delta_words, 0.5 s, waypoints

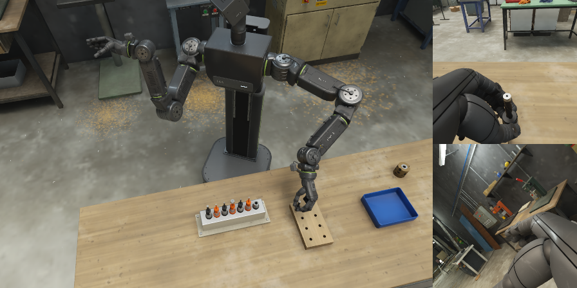R -504 690 1021, -87 -1 -49, -49 -5 87, 81, tips 13 -10 103, 18 89 104, 3 90 105, -11 90 102, -24 88 86. L 276 1091 533, -50 79 -35, -57 0 82, 12, tips 12 -25 104, 21 -49 105, 5 -51 105, -8 -33 50, -18 -33 45. Base. Camera 1209, -3 79 61, 100 4 0

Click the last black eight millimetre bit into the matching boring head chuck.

R right 0 tipaway 0 L left 126 up 42 away 20 cw 20 tipright 1 close 12t502485495i498507498m499507497r499499498l500499499 B500500500
